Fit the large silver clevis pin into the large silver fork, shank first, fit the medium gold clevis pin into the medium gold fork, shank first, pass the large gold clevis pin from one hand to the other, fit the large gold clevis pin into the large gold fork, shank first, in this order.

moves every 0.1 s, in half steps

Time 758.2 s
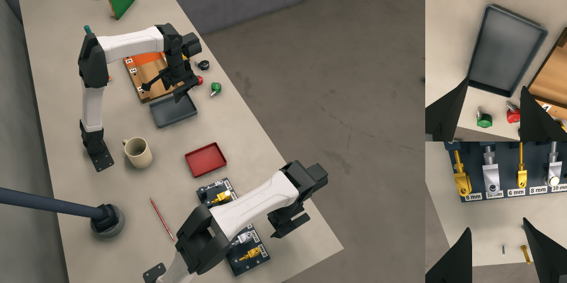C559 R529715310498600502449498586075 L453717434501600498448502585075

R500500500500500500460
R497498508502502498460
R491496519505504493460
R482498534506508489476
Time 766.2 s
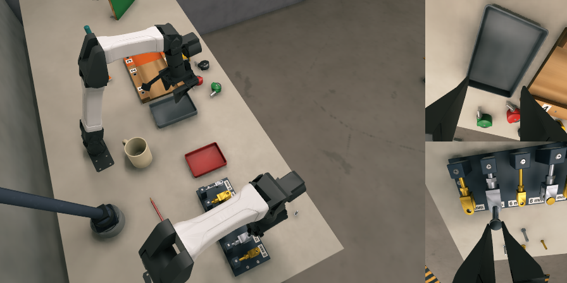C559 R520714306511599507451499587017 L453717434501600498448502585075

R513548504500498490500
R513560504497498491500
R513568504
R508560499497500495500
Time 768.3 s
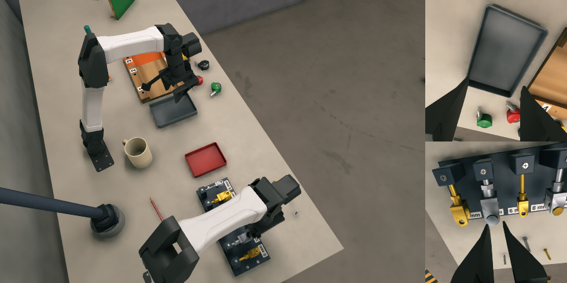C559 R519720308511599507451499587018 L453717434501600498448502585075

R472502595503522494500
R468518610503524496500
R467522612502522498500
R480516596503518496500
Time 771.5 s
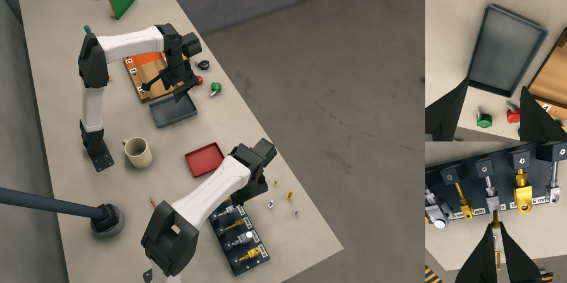C559 R509715328511599508457498590013 L453717434501600498448502585075

R494424450500496502497
R503454434501492504497
R531474414504490501506
R555486402507488495500
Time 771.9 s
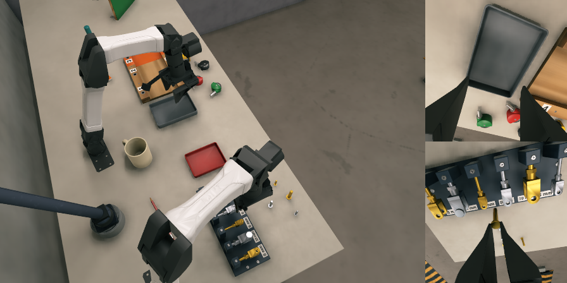C559 R512709320511599508458498591013 L453717434501600498448502585075

R564496383507486493500
R565502377505486493500
R561502390
R552502409507488493500
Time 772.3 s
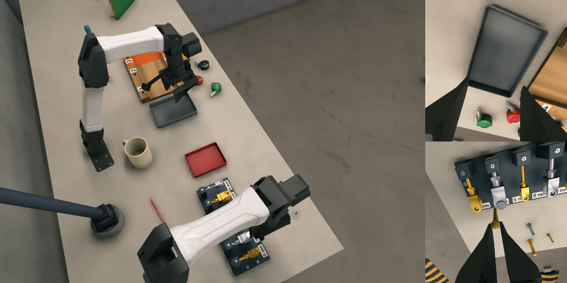C559 R521710301512599507458499591013 L453717434501600498448502585075

R536502439507490493500
R524504465508494491500
R512504486507496493500
R506502499
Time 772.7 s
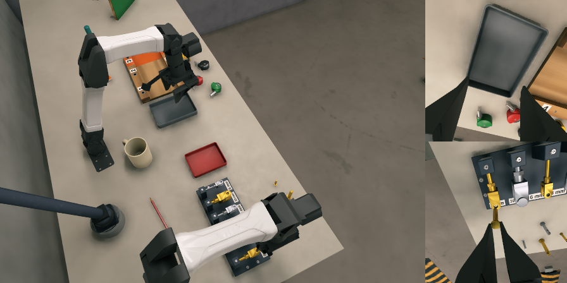C559 R525712294512599506458499591013 L453717434501600498448502585075

R503500505
hold
R501496504507498495500
R501494504
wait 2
R503504505505502497500
R504514503502506498500
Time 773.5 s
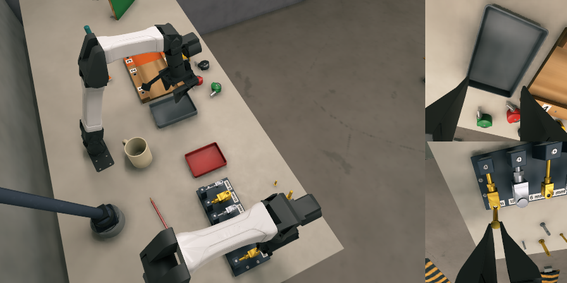C559 R525712294512599507458499591013 L453717434501600498448502585075

R504518503
R502518502
R504518503
R503516505
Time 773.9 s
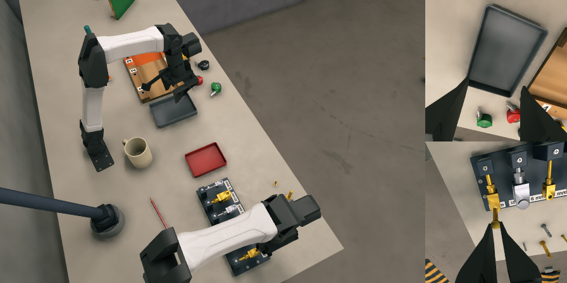C559 R525714294512599506458499591013 L453717434501600498448502585075

R505516505
R506514503
R506514503
R504514503
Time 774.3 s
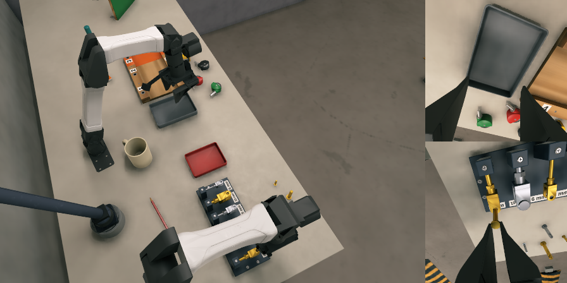C559 R525715294512599507458499591013 L453717434501600498448502585075

R502516502
R502516502
hold
hold
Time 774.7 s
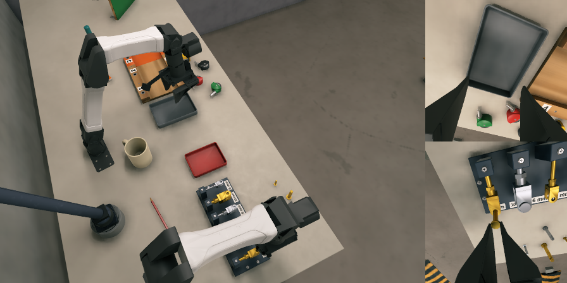C559 R525717294512599507458499591013 L453717434501600498448502585075

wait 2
R503512505502500498500
R505520507500498498500
R507536505498500498500
R512552504494502497500
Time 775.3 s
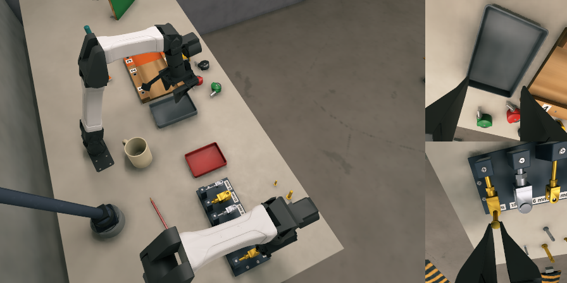C559 R525718294512599507458499591013 L453717434501600498448502585075

R512560500
R512562500
R508556499494502497500
R502546498494502499500
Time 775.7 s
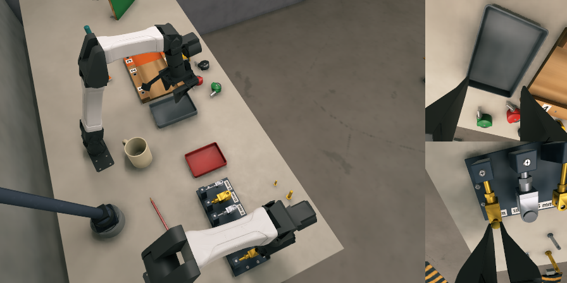C559 R525724294512599506458500591013 L453717434501600498448502585075

hold
hold
R502526498494502499510
R502526498494502499507
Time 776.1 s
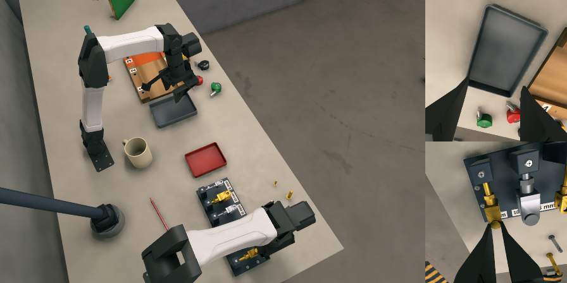C559 R524725295512599506458499591022 L453717434501600498448502585075

hold
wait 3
R500486498498502500500
R498454502500500500500
R500446510500500502500
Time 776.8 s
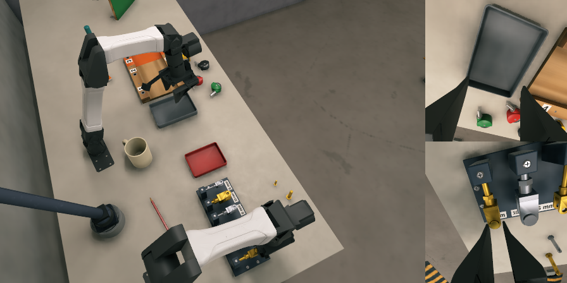C559 R524724295512599505458500591020 L453717434501600498448502585075

R510450526500500502508
R535466560507496495500
R551488594512492490500
R567508619514488488500
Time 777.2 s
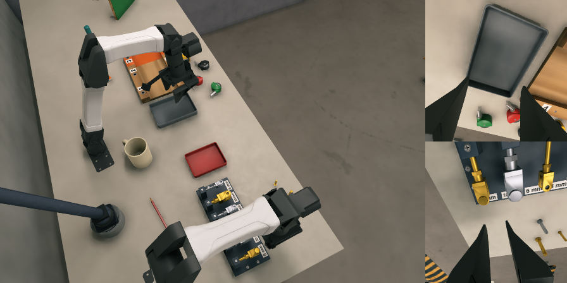C559 R529718302516598509455499589028 L453717434501600498448502585075

R580514631516486487500
R592512639517484483500
R598508640517484481500
R599508634512482478500
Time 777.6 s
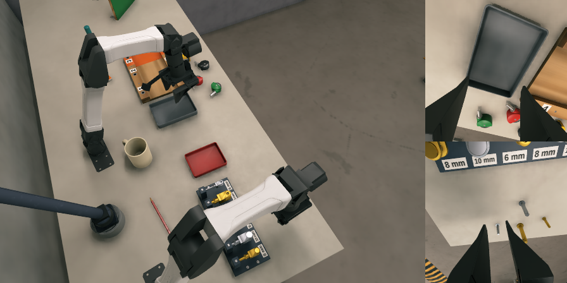C559 R541719320522596515447498585028 L453717434501600498448502585075

R595510623506480477500
R580514606501480482500
R561518585496480487500
R544516562
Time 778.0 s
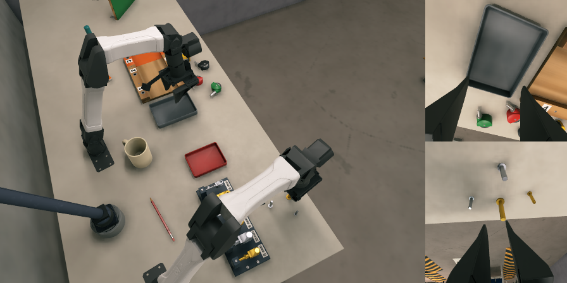C559 R553720337529593522440500580028 L453717434501600498448502585075

R528518539492488497500
R513516518
hold
hold
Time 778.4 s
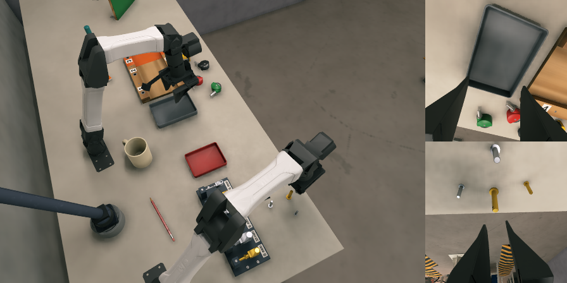C559 R556720341530592523438501579028 L453717434501600498448502585075

hold
R504498501501498496500
R509486506508500491500
R512496512510500488500
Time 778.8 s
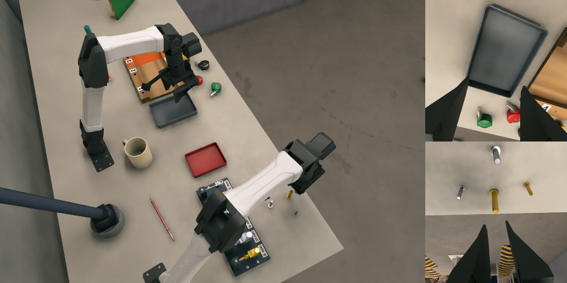C559 R556721341530593523438500579028 L453717434501600498448502585075

R513516518
R511550520505498493500
R511578520503498496500
R506576515500500500500
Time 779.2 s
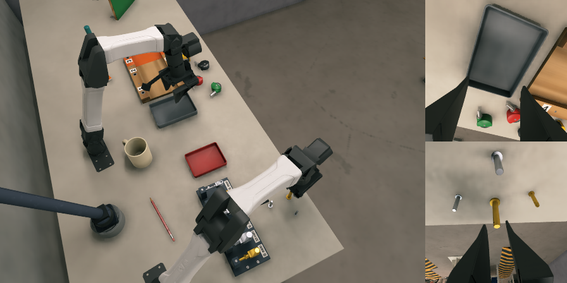C559 R556729341530592523438500579028 L453717434501600498448502585075

R498568510497502504500
R494554509
hold
hold
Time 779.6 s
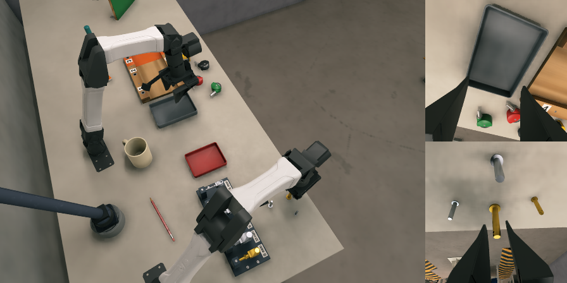C559 R556732342530593523438500579028 L453717434501600498448502585075

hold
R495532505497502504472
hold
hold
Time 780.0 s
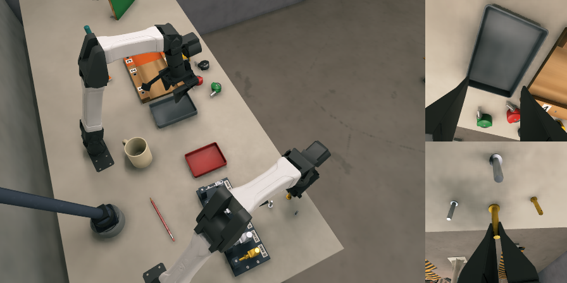C559 R556732342530593523438500579009 L453717434501600498448502585075

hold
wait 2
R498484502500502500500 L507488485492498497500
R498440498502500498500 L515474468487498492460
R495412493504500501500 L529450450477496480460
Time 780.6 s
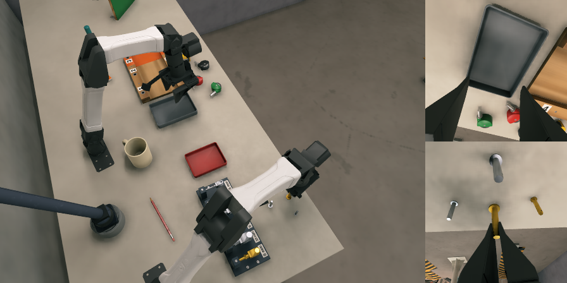C559 R556732342530593523438500579009 L453717434501600497448503585064

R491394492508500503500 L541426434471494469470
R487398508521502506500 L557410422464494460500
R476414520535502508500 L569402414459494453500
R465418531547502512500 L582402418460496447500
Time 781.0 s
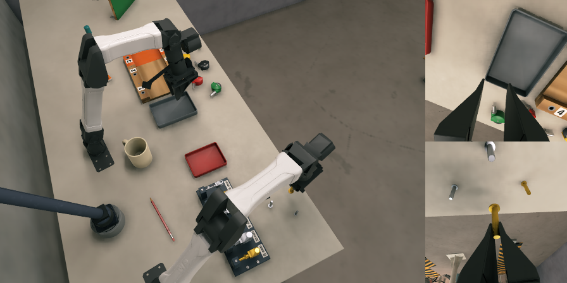C559 R556721343530591528438496579009 L459710427513598485447520583034

R461408538559502512500 L591410426463496443500
R461400542565502509500 L589428426461496445500
R466400543568500507500 L588442423458496446500
R469408539564500505500 L590446424457496444500
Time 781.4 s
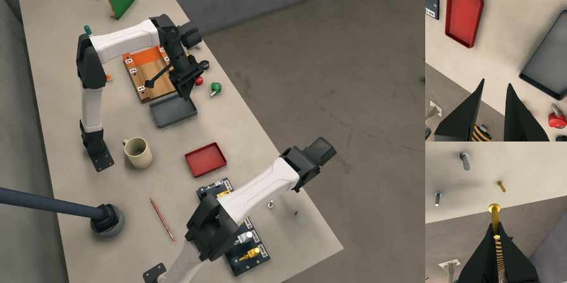C559 R550714345523586545440476576009 L469703418533589469452544576034

R473418538560500504500 L586448419456496446500
R471424538562500504500 L584448419454498446500
R467422539566500507500 L584442419457498444500
R465418539570500508500 L586434423457498442500
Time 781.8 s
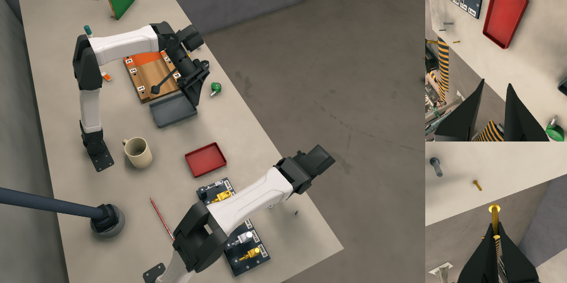C559 R545708348520575563443457569009 L479700408549574454461566564034

R465412539572500506500 L583428425457498442500
R465408539572498506500 L585424427457498440500
R463406538572498504500 L583422429457498440500
R462404536572496504500 L579418428457500440500
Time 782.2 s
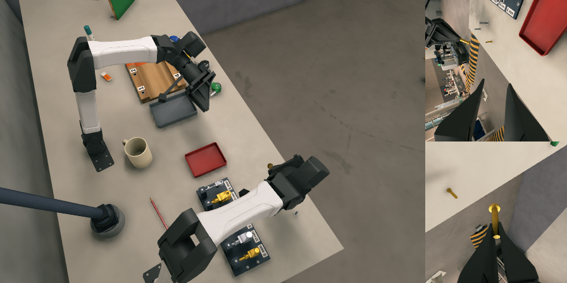C559 R539703351516558580447437557009 L489696399564552443475583549034

R458404534570496506500 L575416427457500440500
R452402535570494506500 L577430430457500444500
R445400538570492504500 L577444430456498448500
R443400535570492504500 L578446432456494448500
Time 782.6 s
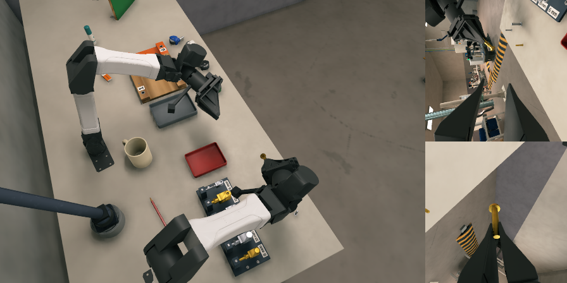C559 R533698355514537592452421539009 L499693389573528437492594532034

R446402534570494504500 L579452438458490450500
R456418533568500507500 L570472445458490459500
R462432532567504509500 L558484455465488466500
R461432528567506511500 L546480467472492471500
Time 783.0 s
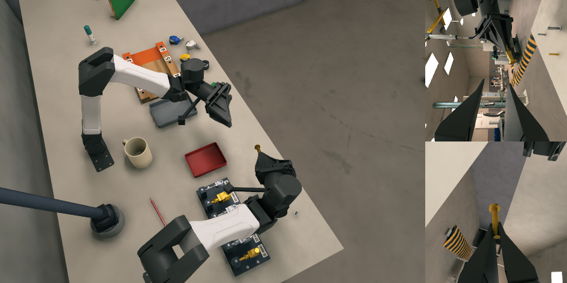C559 R527694359513514598459411518009 L509689380577503436509598515034

R460428524569506509500 L536474478
R463438518563506510500 L524480488490496484500
R463452514555504511500 L517490495495498491500
R472468510541504511500 L514496498
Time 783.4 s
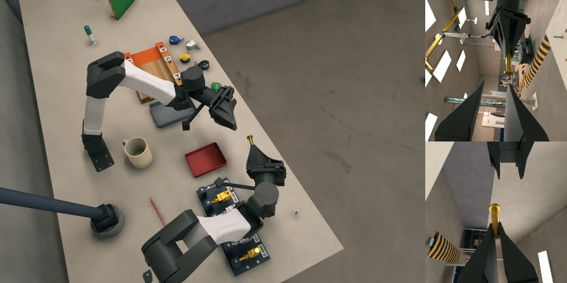C559 R521689362514490598464407496009 L512687377578493437516598509034

R481480507527504509500 L514500498498498498500
R489494504515504507500
R495506503507502505500
hold
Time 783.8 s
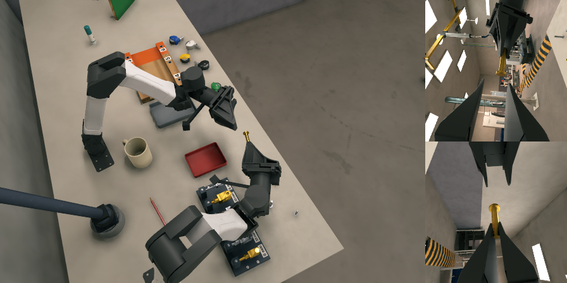C559 R518686363515481597466407487009 L512688377578493437516598509034

hold
hold
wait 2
L519506497498498502500
L525514496499496506500
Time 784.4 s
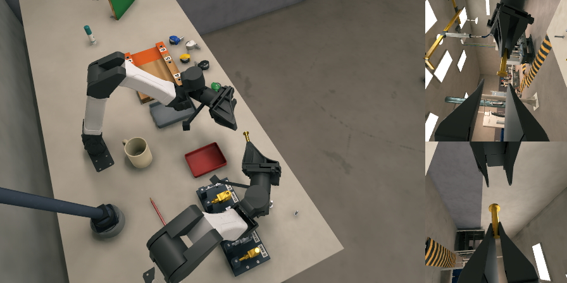C559 R518686363515481597466407487009 L512688377578493437516598509034

L536522490
L545528483501496504500
L550532478
L551532476
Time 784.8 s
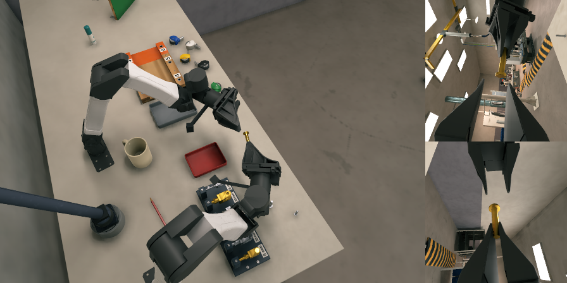C559 R518686363515481597466407487009 L515689376578493438516598509034

L546526479
L541518485
L532512489
L528510492502498502500
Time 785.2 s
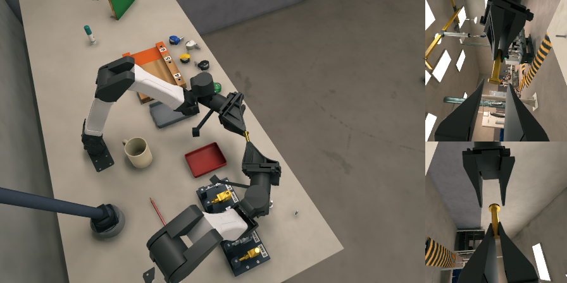C559 R518686363515481597466407487009 L520690373578493438516598509034

L521510495
hold
hold
hold
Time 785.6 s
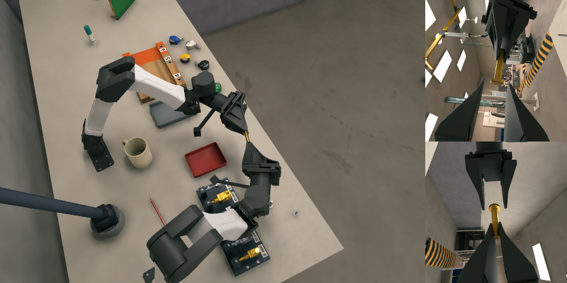C559 R518686363515481597466407487009 L520689373578493438516598509034

L513516496501498504496
hold
L513516496501498504496
hold
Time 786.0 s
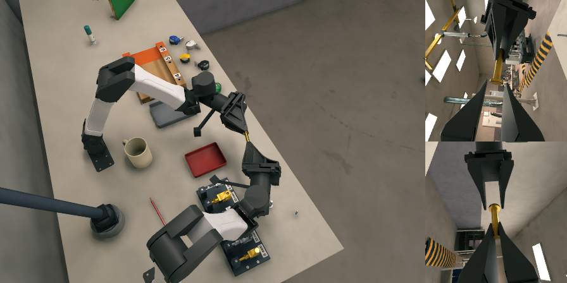C559 R518686363515481597467407487009 L520690373578494438516598510026

L513514496502498502496
hold
L513514496502498502496
hold
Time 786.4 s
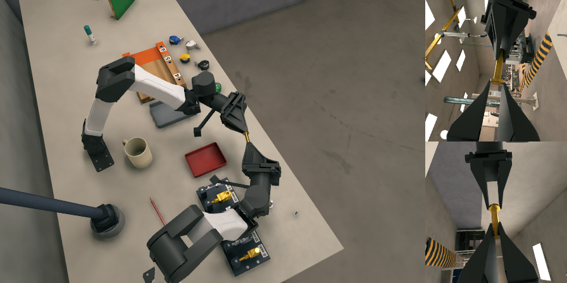C559 R518687363515481597467407487009 L520690373578494438516598510018

L513514496502498502496
hold
L513514496502498502496
R500510502501502504500
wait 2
R500510500501502504521
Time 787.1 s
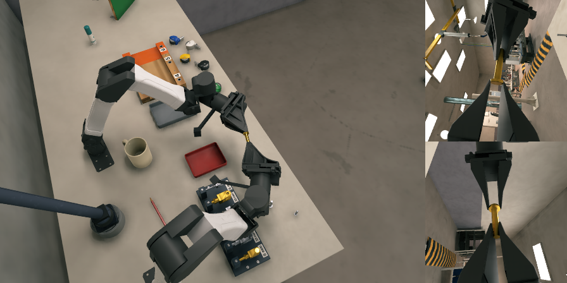C559 R518687363515481597467407487010 L520690373578494438516598510017

hold
hold
R500510502
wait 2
R493496483502498500500 L502506502500500502500
R488488464503494496500 L492498511502504500500
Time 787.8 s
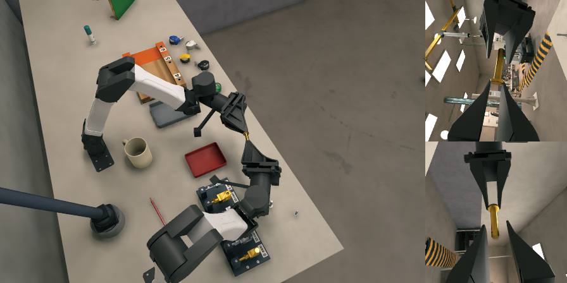C559 R518686362515481597467407487030 L520690373578494438516598510017

R491498444497492495500 L488482514505504497500
R493510430491492494500 L484468513509506493500
R504506430482492489500 L480472499519508493500
R508504439472492485500 L480480485528510492500
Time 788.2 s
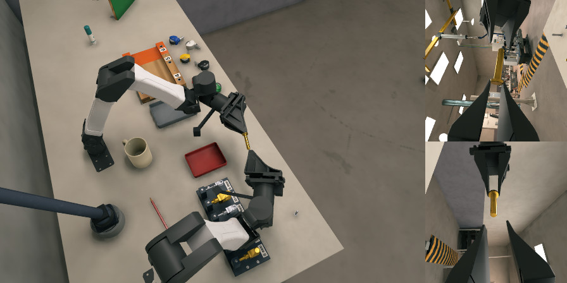C559 R521688354515485598465407491030 L519691374577497436515598513017

R506514442458492485500 L480486474542508493500
R506524438448490485500 L483490467552508492500
R509524433444490485500 L482492463558508491500
R512522427442492482500 L477490456562510492500
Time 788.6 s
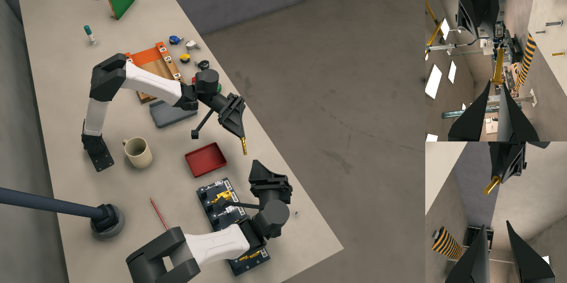C559 R524689346515504599457410510030 L517694370575510434516594531017

R513526423440496484500 L475490455564512492500
R511532423438500484500 L474492459564512494500
R511544421435500487500 L475492465564510494500
R515552419435500489500 L475492467564510494500
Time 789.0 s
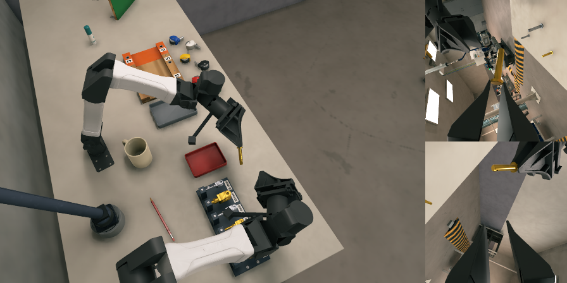C559 R529691337517526595450419531030 L515695363570526434520582553017

R522548418437502490500 L471494467566510495500
R527536423441502488500 L471496467566510495500
R526528441453502490500 L473516467565512499500
R523522459467502492500 L475536469566512503500
